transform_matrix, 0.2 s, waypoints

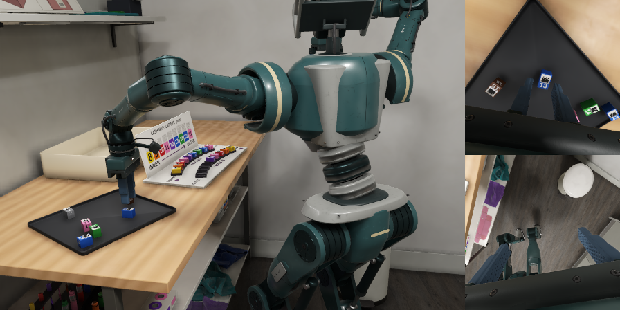R 416 -296 1136, 0 0 -100, 0 -100 0, 110. L 195 548 882, 0 -1 -100, -80 59 -1, 31. Base. Camera -886 775 1314, 85 -43 -29, -46 -89 -4
right matrix: 1.000 0.000 0.000 0.416 0.000 -1.000 0.000 -0.296 0.000 0.000 -1.000 1.136; gripper: 0.110
left matrix: -0.594 -0.805 0.004 0.195 -0.805 0.594 -0.008 0.548 0.004 -0.008 -1.000 0.882; gripper: 0.031
base: 0.000 0.000 0.000

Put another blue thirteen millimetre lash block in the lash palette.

left matrix: -0.621 -0.783 0.003 0.192 -0.783 0.621 -0.008 0.552 0.004 -0.008 -1.000 0.881
